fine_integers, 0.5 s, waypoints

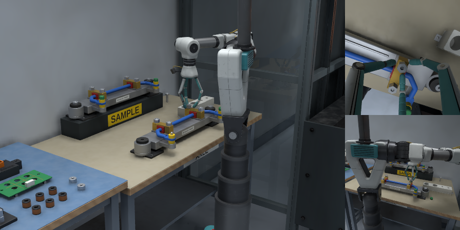R 298 -292 937, 0 0 -100, -42 -91 0, 38, tips 0 -25 199, 22 13 200, -22 13 199. Base. Camera -359 1882 1648, 31 -90 -32, -95 -32 0
29837,-29183,93653,30660,-6839,35,3775,0,-2504,19914,2192,1294,19962,-2202,1251,19922,0,0,0

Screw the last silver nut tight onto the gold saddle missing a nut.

29822,-29177,93661,28958,12228,6,3751,0,-2433,19910,2144,1264,19954,-2149,1252,19914,2,21,3
